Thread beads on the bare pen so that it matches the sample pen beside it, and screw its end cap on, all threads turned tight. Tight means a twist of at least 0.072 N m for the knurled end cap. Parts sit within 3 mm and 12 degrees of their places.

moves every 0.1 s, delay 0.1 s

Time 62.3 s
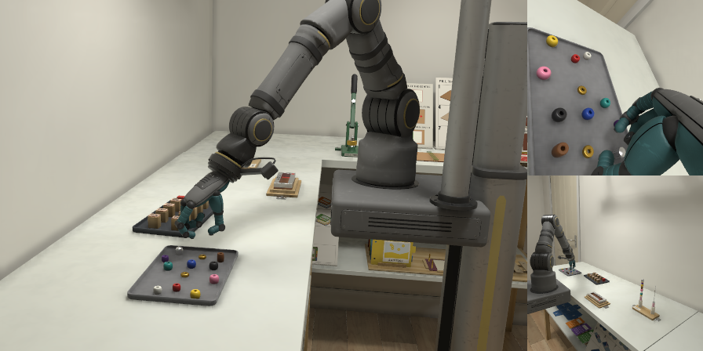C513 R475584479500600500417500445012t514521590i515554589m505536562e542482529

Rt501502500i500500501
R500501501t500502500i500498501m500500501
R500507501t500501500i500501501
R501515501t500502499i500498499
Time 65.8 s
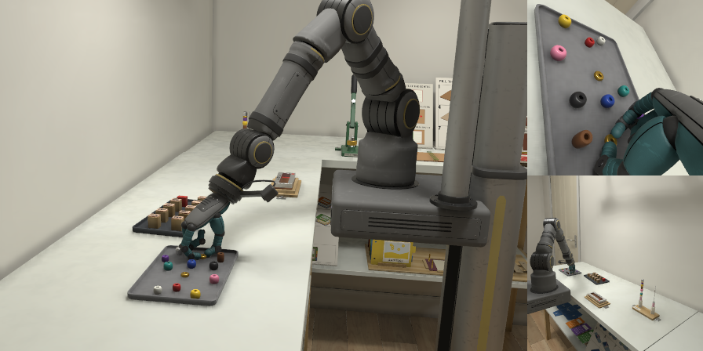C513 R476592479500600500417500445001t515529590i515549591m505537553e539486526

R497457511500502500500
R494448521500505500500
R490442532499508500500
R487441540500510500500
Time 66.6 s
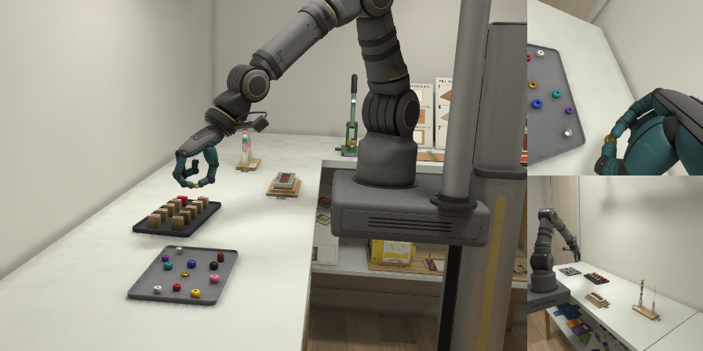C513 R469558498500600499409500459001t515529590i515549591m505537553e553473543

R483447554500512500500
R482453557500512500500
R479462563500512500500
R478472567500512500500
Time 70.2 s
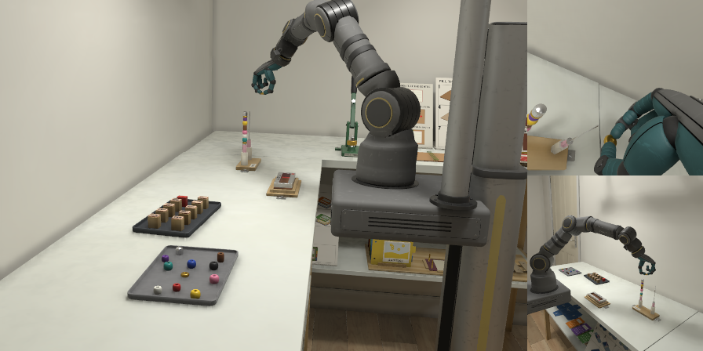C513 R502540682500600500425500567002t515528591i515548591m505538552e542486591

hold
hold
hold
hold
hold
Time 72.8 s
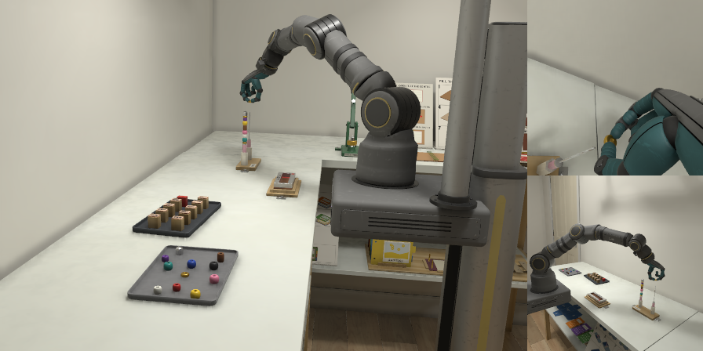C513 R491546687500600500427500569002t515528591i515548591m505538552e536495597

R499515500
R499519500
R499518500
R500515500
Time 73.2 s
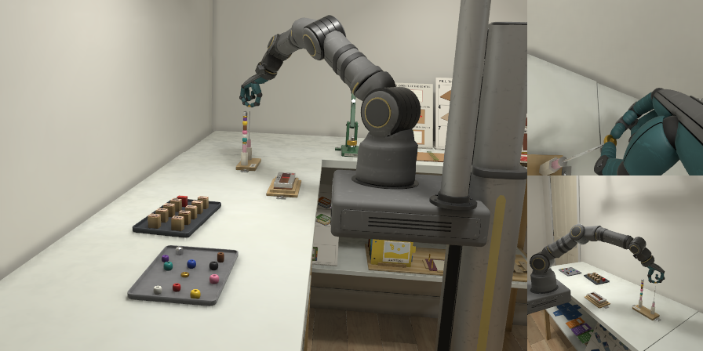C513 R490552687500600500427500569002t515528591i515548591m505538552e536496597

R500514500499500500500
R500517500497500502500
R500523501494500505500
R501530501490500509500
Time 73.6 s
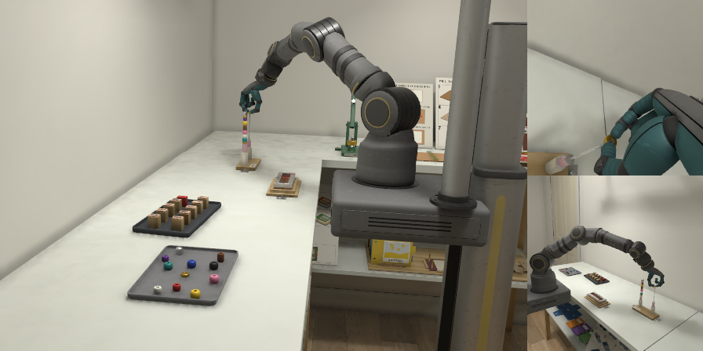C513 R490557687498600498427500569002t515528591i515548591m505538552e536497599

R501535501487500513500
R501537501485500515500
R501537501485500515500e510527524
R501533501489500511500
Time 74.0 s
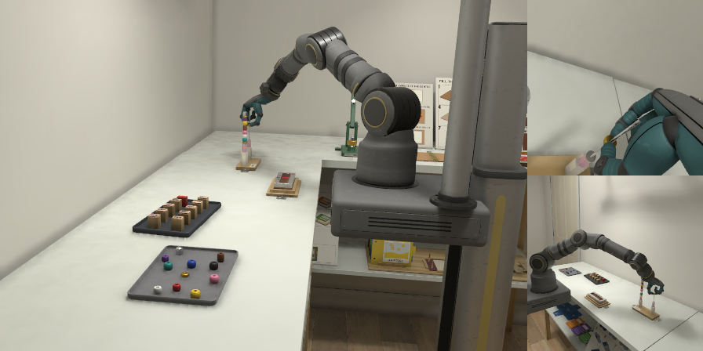C513 R490568687484597483427500569002t515528591i515548591m505538552e539504606

R500527500
R500517500
hold
hold
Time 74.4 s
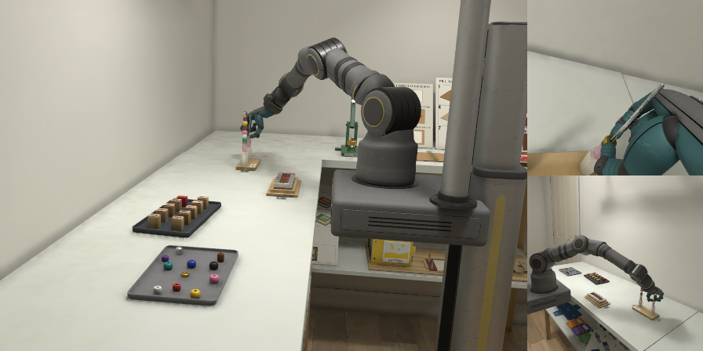C513 R490575687479595478427500569002t515528591i515548591m505538552e540508609

hold
hold
Rt500505497i501495498
Rt500502501i500499502m500498503
Rt500493509i499512512m500498519
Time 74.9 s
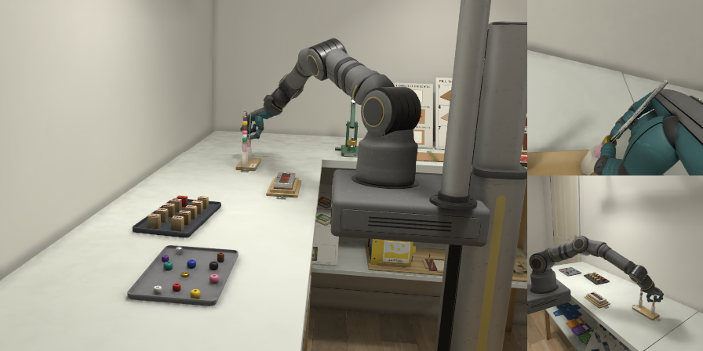C513 R490575687479595478427500569002t515528591i515548592m505538552e540508609

Rt497476514i500529514m499512542
Rt493465511i504535510m500540548
Rt499472505i505526502m500554534
Rt500482499
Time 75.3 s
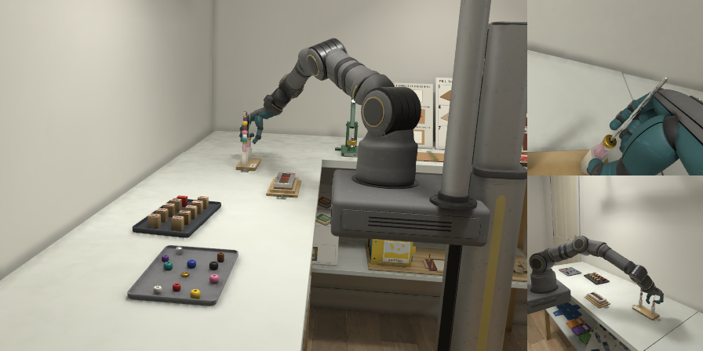C513 R490575687479595478427500569054t511502605i516580607m504557600e540508609

Rt502492498i502506498m501520501
Rm501507499
R499498500t500505500i501500499m500499499
R499488500t500512501i501494500m500492500
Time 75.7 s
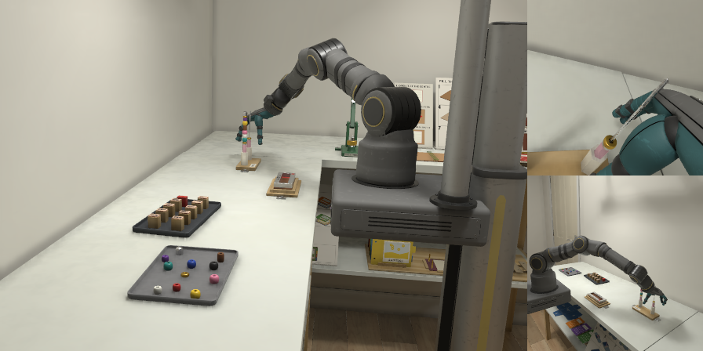C513 R490575687479595478427500569080t513490603i519586605m505588606e540508609

R499474499t500515501i501490500m500489500
R500455499t500513500m500488500
R500440499t500512500i500492499m500489500
R499431497t500512500i500490500m500488500
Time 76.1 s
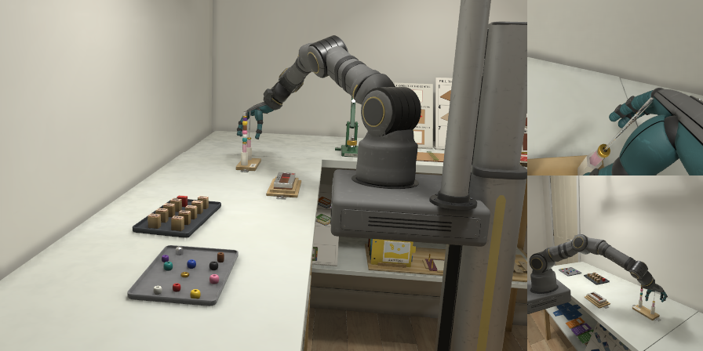C513 R490566687479595478427500569057t513506604i520575606m505576605e541504607

R495430491500499500500t500512500i500489500m500488500
R487445474501497500500t500511500i500489500m500488500
R478464456502494499500t500509500i500488500m500488500
R470482442502491499500t500502499i500497499m500498499
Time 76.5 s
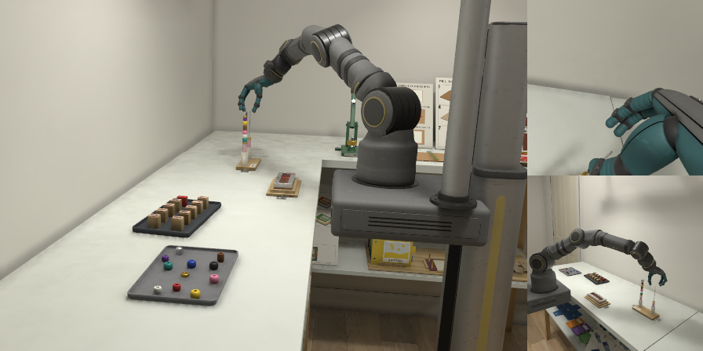C513 R488546683479595478426499568030t513519605i520563606m505562606e541495601

R467492435502490499500t500499500i500498500m500498500
R466498433502490499500t500499500i500498500m500499500
R466499432502490499500t500505499i500495499m500495499e498473458
R466500432502490499500t500501500i500498500m500498500
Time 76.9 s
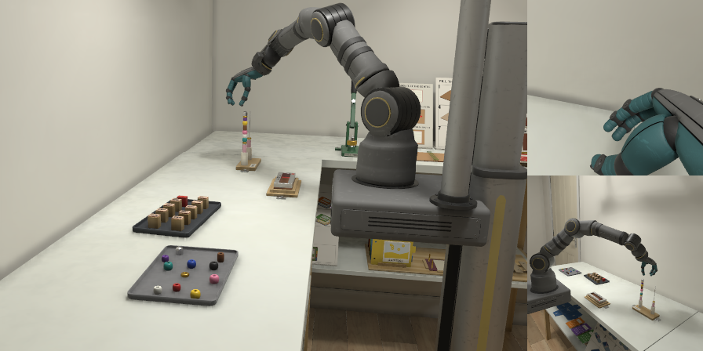C513 R478543663482596479420498560025t513520604i520558606m505558605e540485587

R465500432502490499500t500502500i500499500m500499500
R465500432502490499500t500504500i499498500m500498500
R465500432503491499500t500501500i500499500m500499500
R467500432502491499500t500504499i500497499m500497499
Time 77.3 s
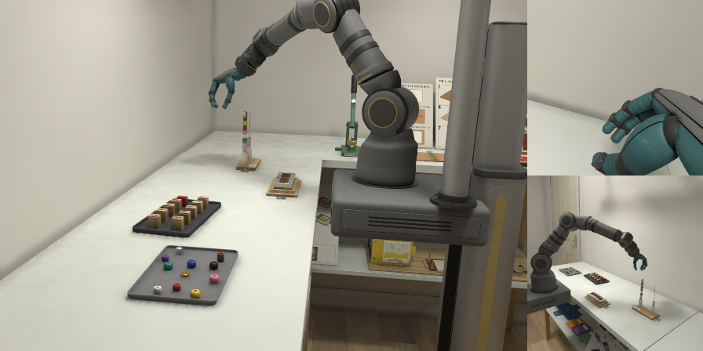C513 R467543641485597480414497551018t513524604i520555605m505555605e541479576

R468500431502491500500t500498500i500501500m500501500
R469499431502491500500
R470499430502491500500
R473499430503491499500
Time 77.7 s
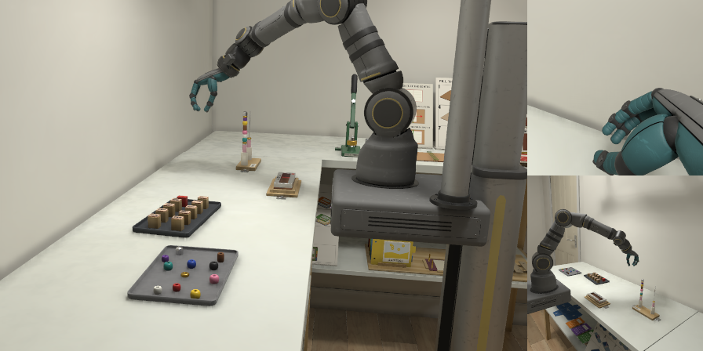C513 R457543620487597481409496542019t513524604i520555605m505555605e543475568

R475500429503491499500
R477500428503491499500
R480500427502490499500
R483499426502490499500
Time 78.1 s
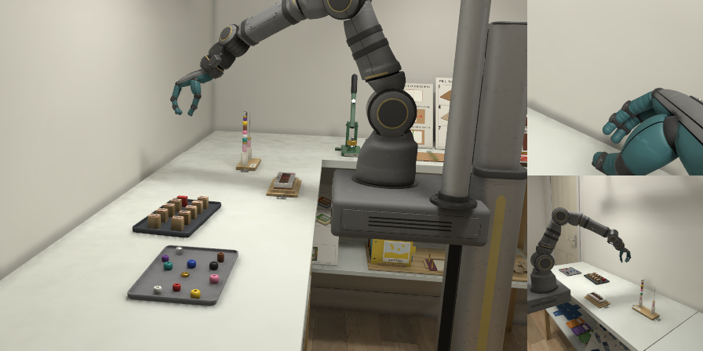C513 R449543597490598484406496533020t513523604i520556605m505556605e545474562

R486500426502489499500
R490499425503489500500
R493499425503489500500
R498499425503489500500
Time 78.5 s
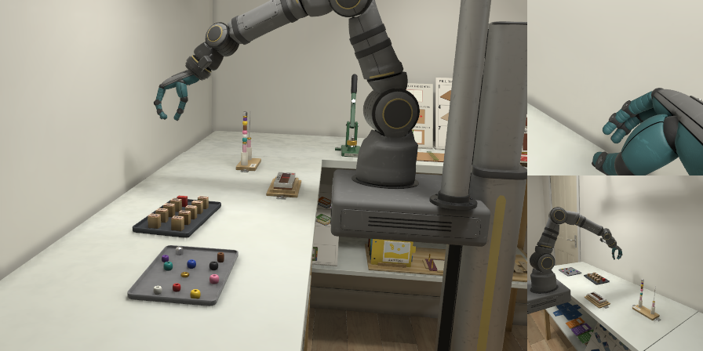C513 R445543573493599486402496521020t513523604i520556605m505556605e546473556

R502500425503489499500
R507499425503489499500
R511500425503489499500
R513500426503490499500
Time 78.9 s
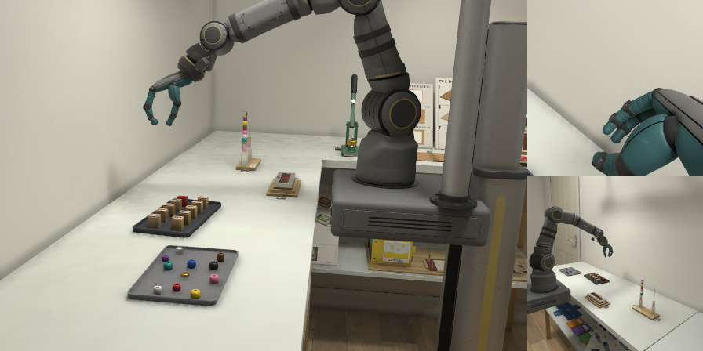C513 R446543549495599489401496509020t513523604i520556605m505556605e549472552

R515500426502490499500
R515501426502490499500e507501481
R516502427502490499500
R515507428503490499500
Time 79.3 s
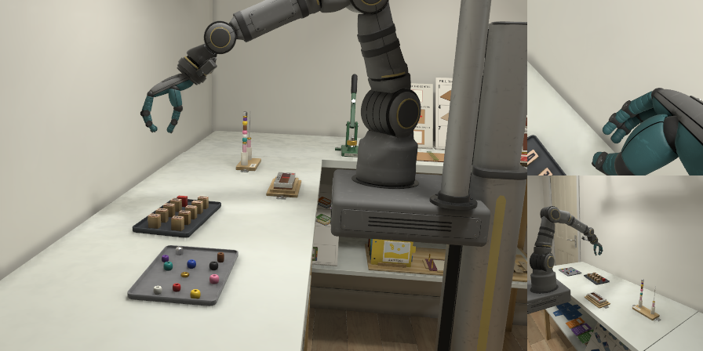C513 R450544526497600491400497498020t513523604i520556605m505556605e551472546

R515513429503490500500
R514522431503490500500
R514529433502490500500
R513536436502490499500
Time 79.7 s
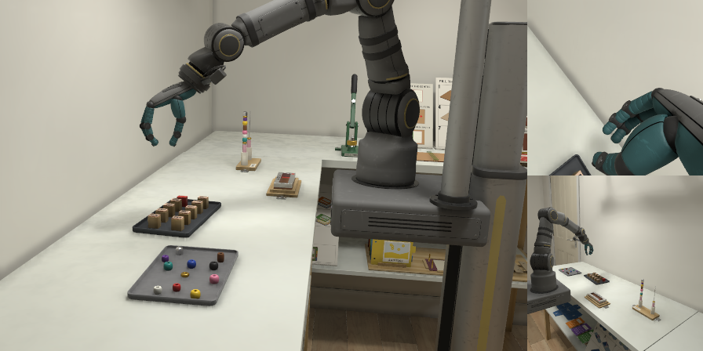C513 R455548503498600494401497487020t513523604i520556605m505556605e550475538

R513541438502490499500
R513543440503490499500
R513544441503490500500
R513545443502491500500
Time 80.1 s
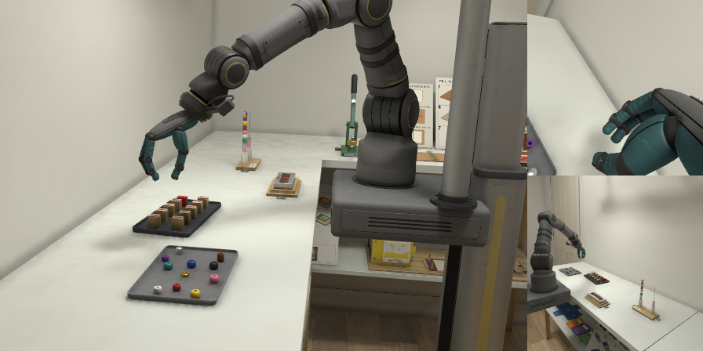C513 R459561483500600498403499476020t513523604i520556605m505556605e546481526

R512545447502491500500
R509541460501493500500
R506535474
R503523487500498500500
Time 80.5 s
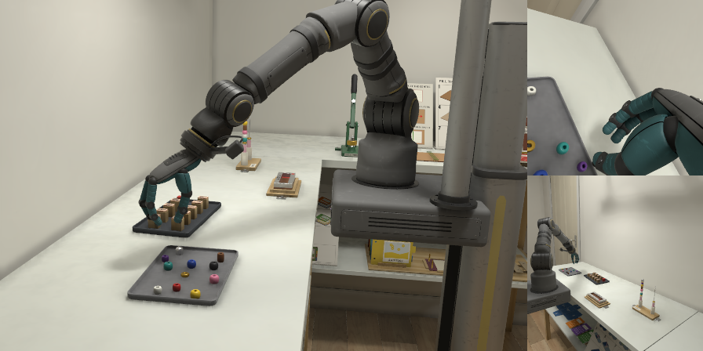C513 R463576466500600500405500467020t513523604i520556605m505556605e543490517

R501513495500499500500
R500504499
hold
hold
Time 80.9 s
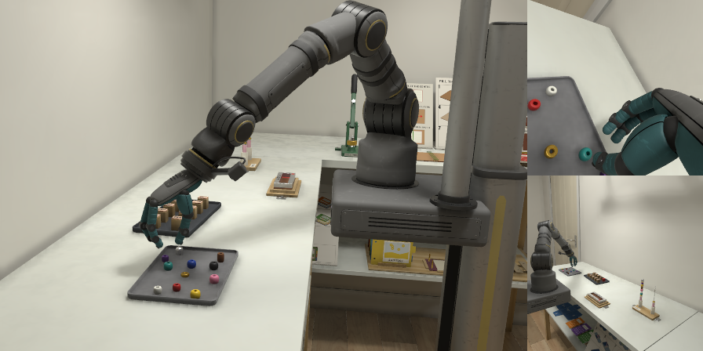C513 R464580465500600500406500467020t513523604i520556605m505556605e543492515

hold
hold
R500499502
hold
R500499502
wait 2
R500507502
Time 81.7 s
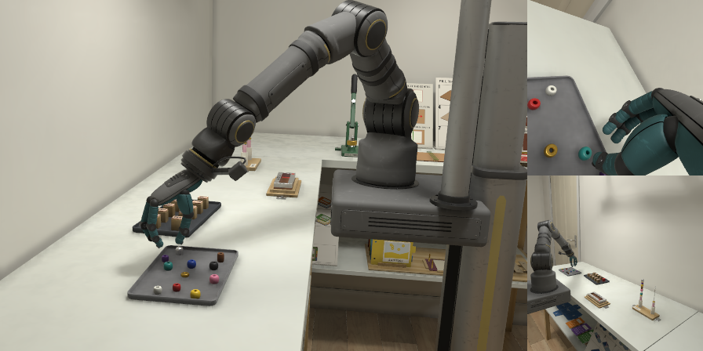C513 R464579465500600500406500467020t513523604i520556605m505556605e543492515

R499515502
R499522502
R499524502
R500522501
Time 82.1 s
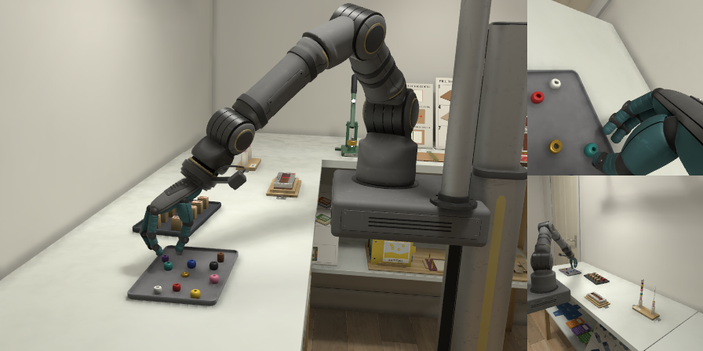C513 R464585465500600500406500467020t513523604i520556605m505556605e542494513

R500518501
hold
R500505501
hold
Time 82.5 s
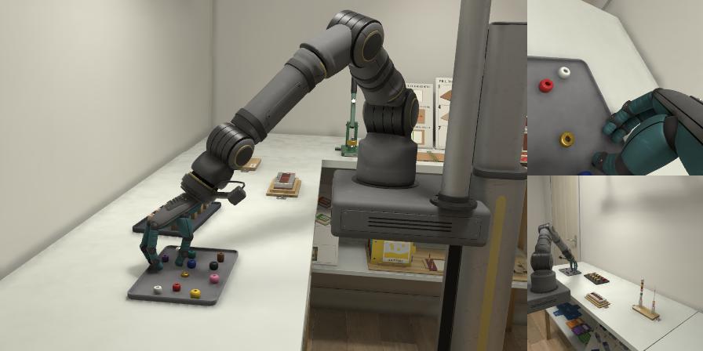C513 R464590465500600500406500467020t513523604i520556605m505556605e541497512

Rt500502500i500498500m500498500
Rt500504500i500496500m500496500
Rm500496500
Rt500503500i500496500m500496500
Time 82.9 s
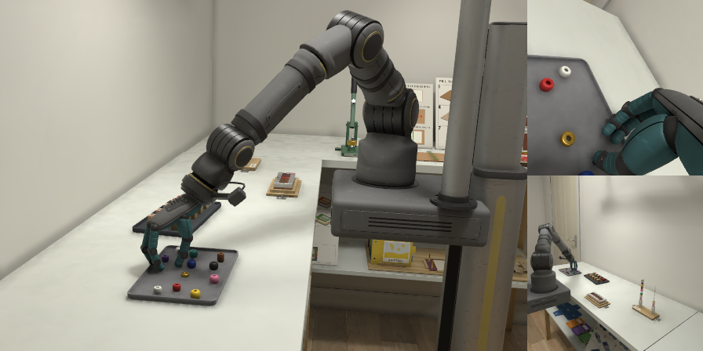C513 R464590465500600500406500467014t513526604i520553605m505553605e541497512

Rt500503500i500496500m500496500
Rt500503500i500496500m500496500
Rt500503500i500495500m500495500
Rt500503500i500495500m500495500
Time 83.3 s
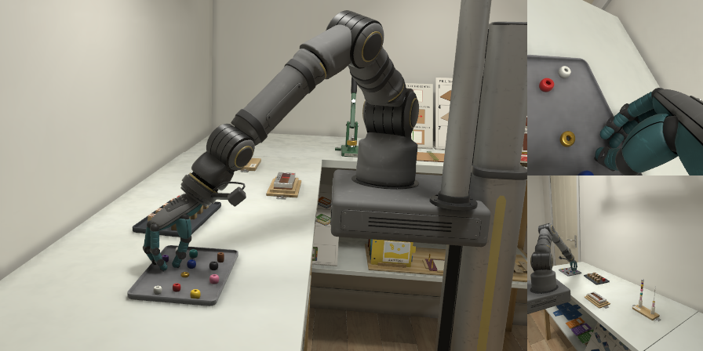C513 R464590465500600500406500467006t513529604i520548605m505548605e541497512

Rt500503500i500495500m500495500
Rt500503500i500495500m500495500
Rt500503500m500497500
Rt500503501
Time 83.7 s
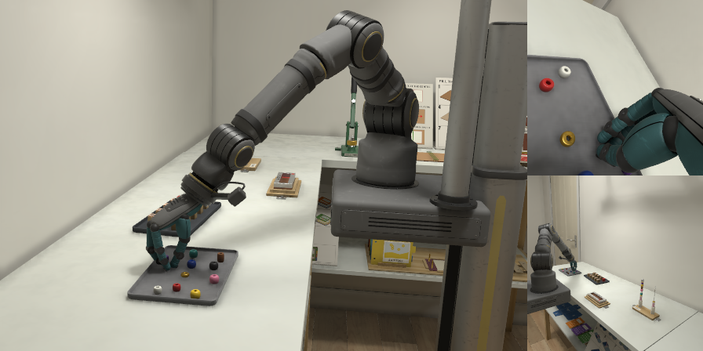C513 R464590465500600500406500467000t513532604i520543606m505542605e541497512

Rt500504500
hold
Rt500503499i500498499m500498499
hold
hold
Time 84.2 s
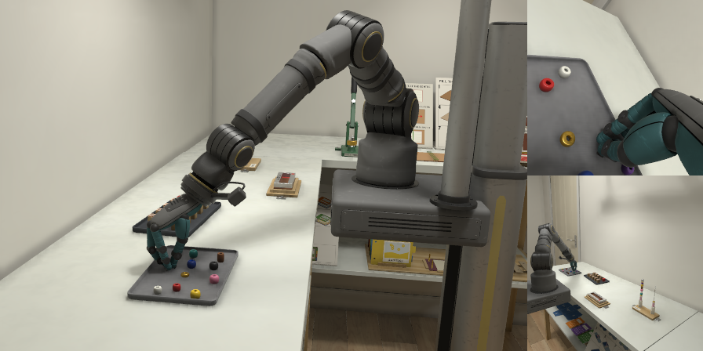C513 R464590465500600500406500467000t513534605i520542605m505542605e541497512

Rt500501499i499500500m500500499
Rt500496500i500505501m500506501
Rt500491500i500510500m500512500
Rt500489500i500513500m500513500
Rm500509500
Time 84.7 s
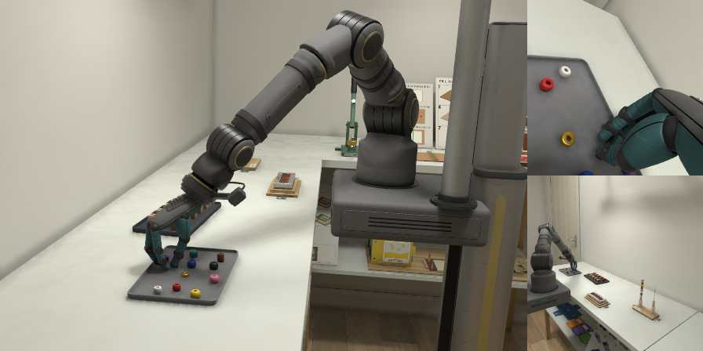C513 R464590465500600500406500467010t513527604i520550605m505551605e541497512

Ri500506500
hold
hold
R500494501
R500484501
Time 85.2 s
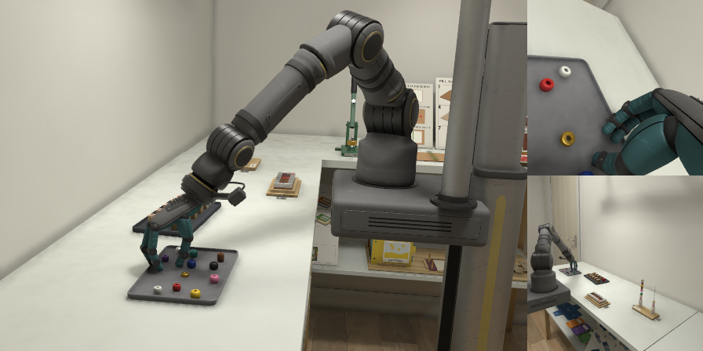C513 R464590465500600500406500467020t513523604i520556605m505555605e541497512

R500474501
R500470501
R500474501
R500483501
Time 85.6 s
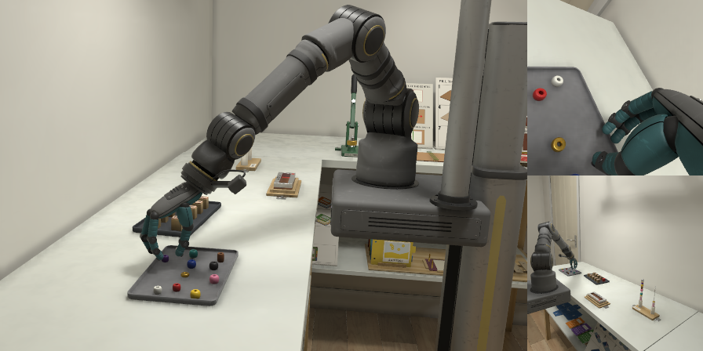C513 R464581465500600500406500467020t513523604i520556605m505555605e542493515

hold
hold
hold
hold
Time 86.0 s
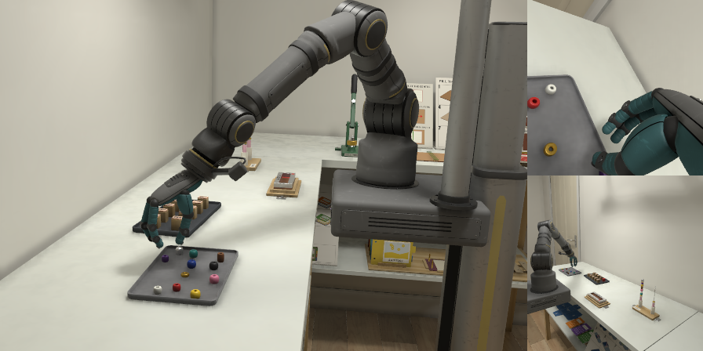C513 R464580465500600500406500467020t513523604i520556605m505555605e543492515

R503496507500497500500
R507493514500493500500
R511490522500488500500
R514487526499485500500
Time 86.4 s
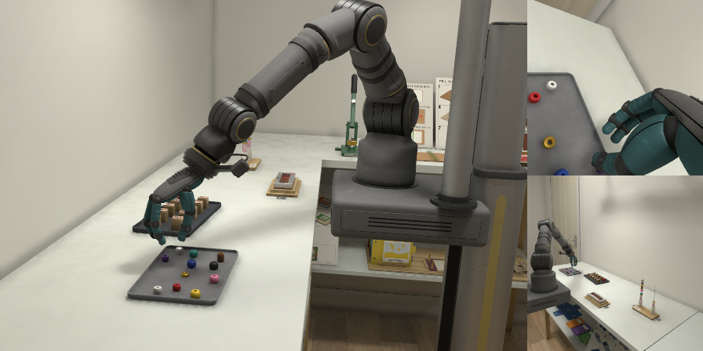C513 R465578469500600500408500461020t513523604i520556605m505555605e543488519

R515486528500484500500
R516486528500483500500
R515487525500485500500
R512489522500487500500
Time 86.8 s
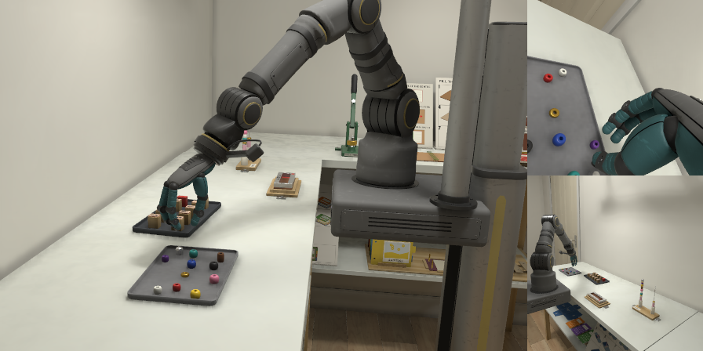C513 R470574477500600500416500445020t513523604i520556605m505556605e542481532

R508492515
hold
R501497503500498499500
hold
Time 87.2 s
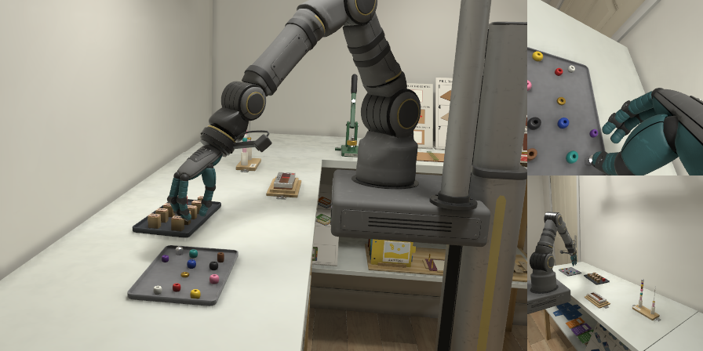C513 R472572480500600500420500439020t513523604i520556605m505556605e541478538

R500499501
hold
R500501501
R500508501
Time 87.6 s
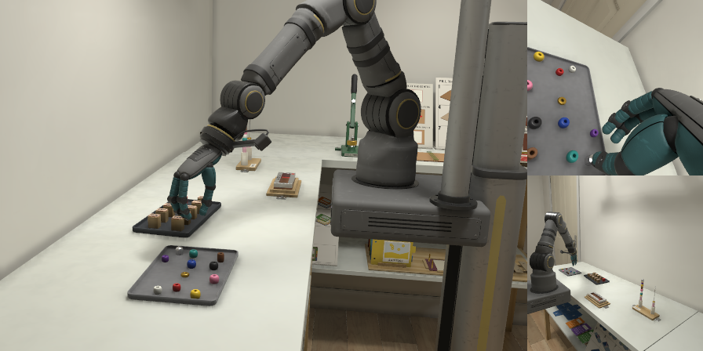C513 R472572481500600500421500439020t513523604i520556605m505556605e541479538

R500517500
R500526500
R499532500
R499534501
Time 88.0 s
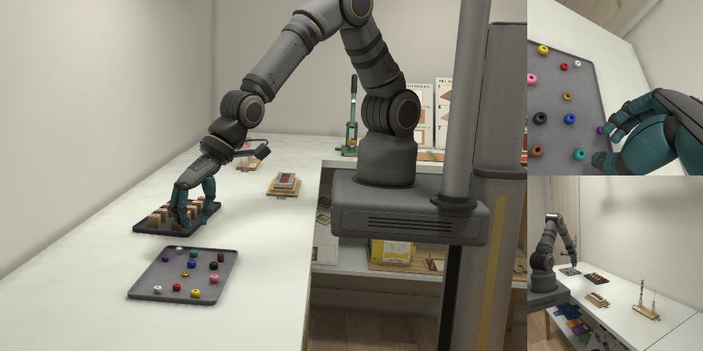C513 R472579480500600500420500439020t513523604i520556605m505556605e538481536

R500533501
R500528501
R500521501
R500513501
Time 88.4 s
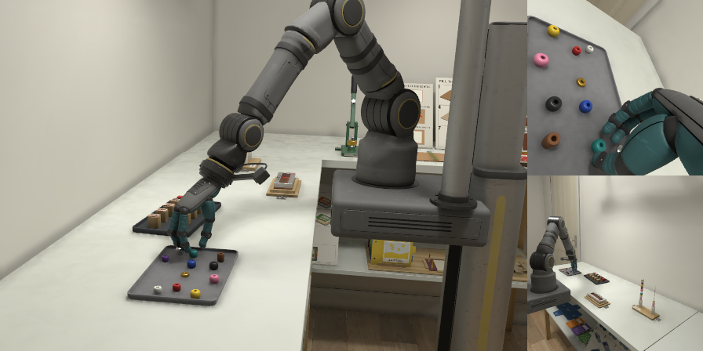C513 R472588480500600500421500439020t513523604i520556605m505556605e534485532

hold
hold
Rt500503500i500497500m500497500
Rt500505500i500495500m500495500
Ri500494500m500495500
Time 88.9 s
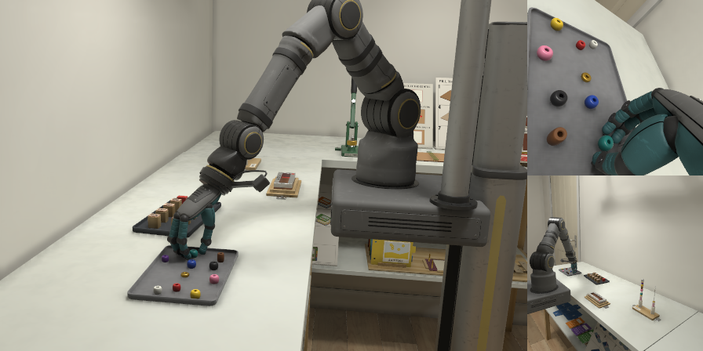C513 R472590480500600500420500439018t513524604i520555606m505554605e534486532

Rt500504500i500493500m500495500
Rt499504500i500493499m500495500
Ri499492499m500495500
Rt500501500i499496499m500499500
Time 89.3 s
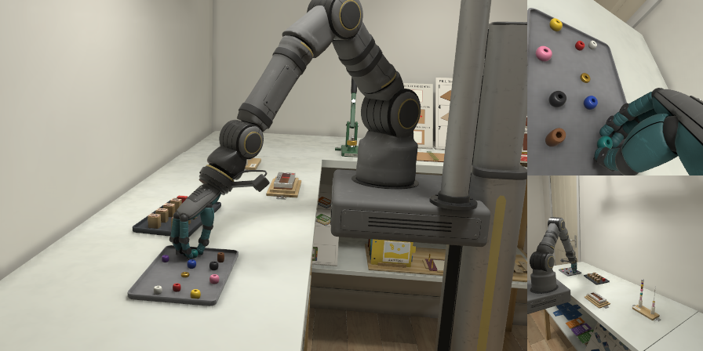C513 R472590480500600500420500439009t513528605i521550606m506549606e534486532

Rt501503499m500499499
hold
hold
hold
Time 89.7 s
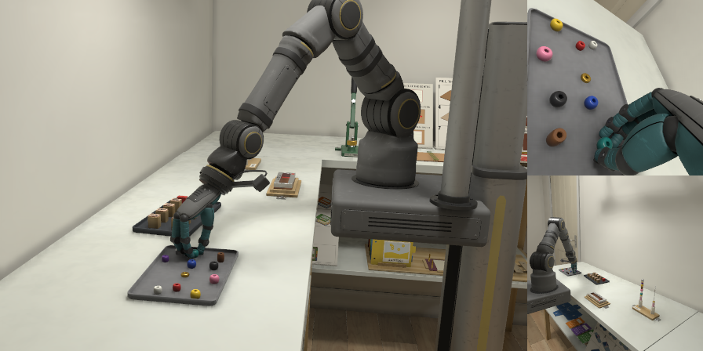C513 R472590480500600500421500439009t513527605i520550606m506548605e534486532

R500496501
R500490501
R500477502
R499466504
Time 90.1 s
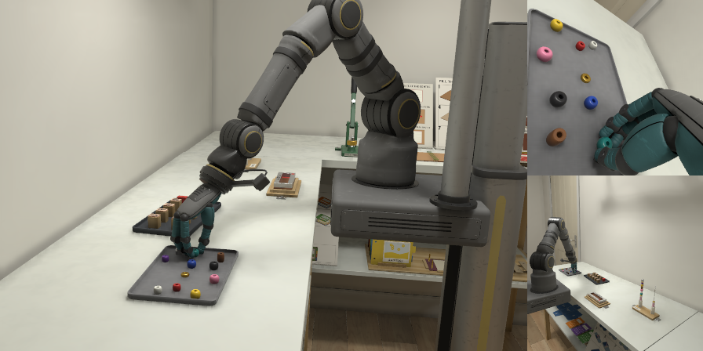C513 R472588480500600500421500439009t513527605i520550606m506548605e535485533

R496454514500502500500
R493447525500505500500
R490444537500508500500
R488444545500510500500
